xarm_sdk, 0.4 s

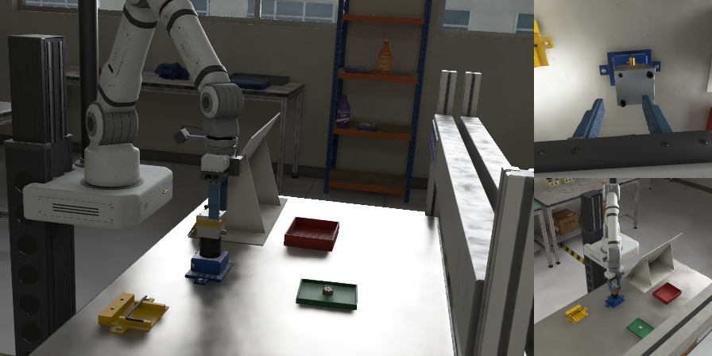R 440 -321 951, 0 0 -100, 1 100 0, 51. Base. Camera 761 -1538 1349, -17 95 -25, 98 19 5
arm.set_servo_cartesian([440.1, -321.0, 950.6, -179.9, 0.0, 179.5])
arm.set_gripper_position(394)
base.move(0.0, 0.0, 0.0)

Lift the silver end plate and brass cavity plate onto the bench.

arm.set_servo_cartesian([440.1, -321.1, 950.6, -179.9, 0.0, 179.4])
arm.set_gripper_position(498)
